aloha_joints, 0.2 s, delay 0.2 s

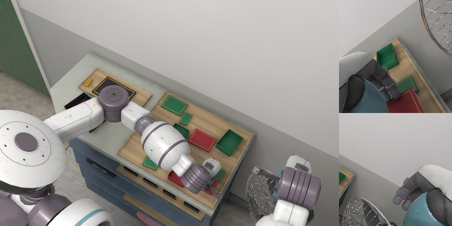R joints 46 95 18 103 94 -88 14, 565 -591 1317, 0 0 -100, 100 0 0, 76, tips 22 10 153, 30 107 155, 6 106 155. L joints 112 -10 -91 92 48 -103 104, 596 -346 961, 1 4 -100, -99 -11 -1, 49, tips 20 -23 153, 30 -90 154, 6 -94 155. Torso joints 430. Base. Camera 6 -549 2267, 47 33 -81, 61 -79 3
[1.955, -0.175, -1.585, 1.610, 0.845, -1.800, 1.807, 0.41, 0.020, -0.023, 0.153, 0.030, -0.090, 0.154, 0.006, -0.094, 0.155, 0.795, 1.650, 0.317, 1.800, 1.637, -1.530, 0.253, 0.64, 0.022, 0.010, 0.153, 0.030, 0.107, 0.155, 0.006, 0.106, 0.155, 0.430, 0.000, 0.000, 0.000]

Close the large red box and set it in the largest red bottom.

[1.976, -0.107, -1.599, 1.692, 0.845, -1.699, 1.690, 0.28, 0.022, -0.037, 0.150, 0.030, -0.083, 0.153, 0.006, -0.088, 0.153, 0.794, 1.654, 0.318, 1.799, 1.640, -1.528, 0.254, 0.64, 0.022, 0.010, 0.153, 0.030, 0.106, 0.155, 0.006, 0.106, 0.154, 0.429, 0.000, 0.000, 0.000]
